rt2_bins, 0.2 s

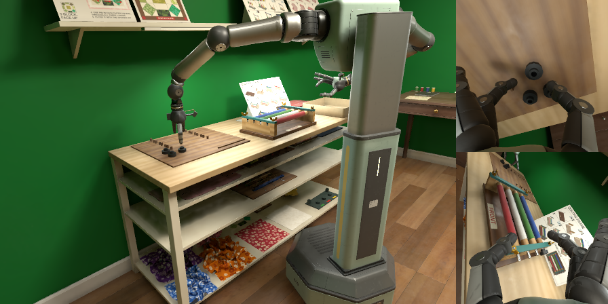R 472 -150 225, 27 93 -26, 70 -1 71, 52, tips 0 -35 145, 23 102 129, 0 34 146, -23 103 129. L 347 746 78, 1 0 -100, -99 11 -1, 50, tips 0 35 145, 23 -102 129, 0 -33 147, -23 -101 131. Base. Camera -1069 953 503, 90 -29 -34, -32 -95 -5

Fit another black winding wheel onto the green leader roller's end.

0 128 128 128 128 128 128 150 128 128 128 128 128 128 128 128 128 128 128 128 127 127 121 128 127 112 153 128 128 128 128 128 128 128 128 128 128 128 128 128 128 128
